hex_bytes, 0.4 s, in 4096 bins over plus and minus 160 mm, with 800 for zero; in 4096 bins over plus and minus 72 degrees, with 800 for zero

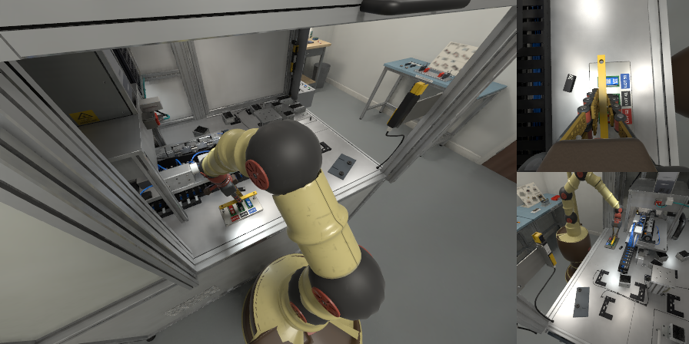R -93 716 455, 27 95 13, 45 0 -90, 15. Base. Camera 795, 0 75 66, 100 0 0

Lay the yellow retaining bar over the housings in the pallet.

7E480485D800800800FF3800800800
